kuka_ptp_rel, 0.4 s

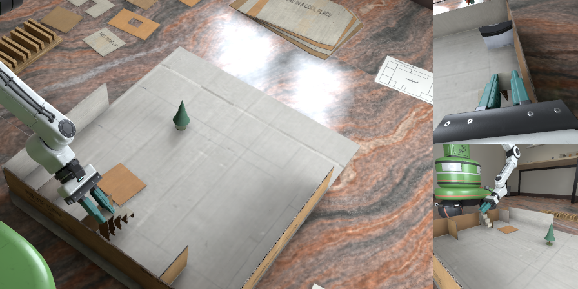R joints 100 -49 -19 97 66 13 106, 437 -119 124, -1 -81 -59, -100 2 -1, 23. Torso joints 11. Camera -175 -766 1466, 55 32 -77, 58 -81 8

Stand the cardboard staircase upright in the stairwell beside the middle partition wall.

PTP_REL {A1 -0.99, A2 0.13, A3 0.26, A4 -0.29, A5 -0.07, A6 0.60, A7 0.79}
GRIP(18.2)
